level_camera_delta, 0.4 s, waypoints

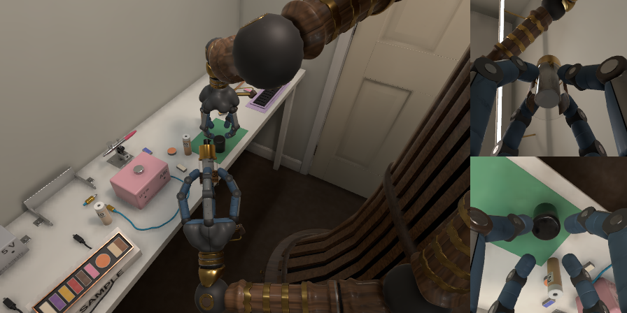R -38 664 775, -1 100 -3, -65 -2 -76, 58, tips 0 -39 179, 39 0 179, 0 39 179, -39 0 179. L -51 539 455, -6 -58 81, -1 81 58, 38, tips 0 28 178, 29 0 178, -1 -29 178, -28 0 178. Base. Camera 1548, 2 72 69, 100 -3 0

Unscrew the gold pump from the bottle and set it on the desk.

R488383407450505493499t500500500i500500500m500500500r500500500 L500500500500500500485t499473483i459501472m501540474r537498477 B500500500
